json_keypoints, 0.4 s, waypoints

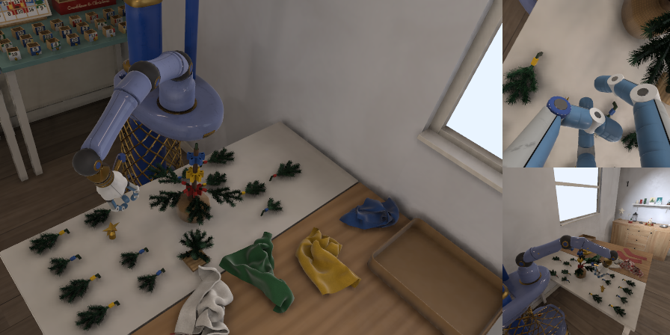R 383 -420 146, -5 42 -91, 100 5 -3, 28, tips 0 28 102, 17 10 146, -16 9 147. Base. Camera 1249 -849 1211, -48 55 -68, 67 74 13
{"arm": {"points": [388.7, -470.2, 254.7, 358.5, -420.8, 146.9, 406.6, -418.3, 145.3], "thumb": [0.0, 28.2, 102.4], "index": [16.8, 9.6, 146.3], "middle": [-16.2, 9.2, 146.7]}, "base": [0.0, 0.0, 0.000]}

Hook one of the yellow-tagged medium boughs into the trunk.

{"arm": {"points": [342.9, -489.1, 213.6, 323.1, -450.7, 99.1, 358.6, -420.9, 113.1], "thumb": [0.0, 28.3, 101.7], "index": [16.9, 9.7, 146.3]}, "base": [0.0, 0.4, 0.000]}
